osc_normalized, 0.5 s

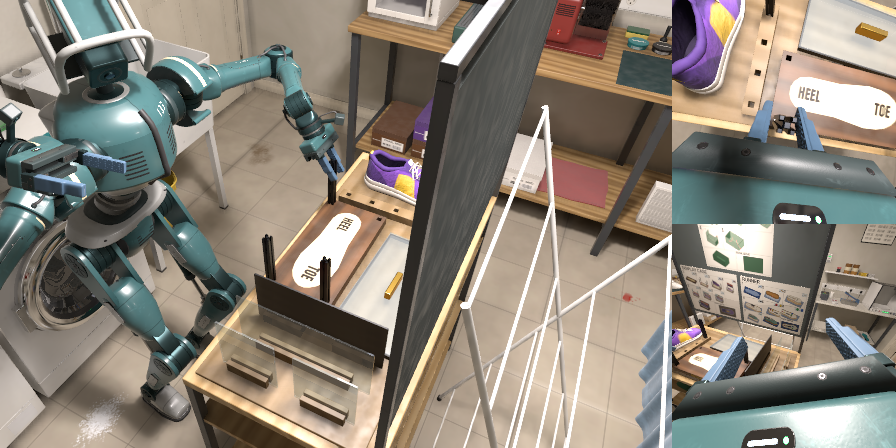R 331 -297 493, 96 27 -8, 28 -90 34, 110. L 475 290 154, 54 -1 -84, 0 -100 0, 32. Base. Camera 961 -726 1028, -31 66 -69, 89 45 2

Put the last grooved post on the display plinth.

[0.000, 0.000, 0.000, 0.000, 0.000, 0.000, -1.00, -0.004, 0.006, 0.196, 0.000, 0.000, 0.000, 0.17, 0.000, 0.000, 0.000]
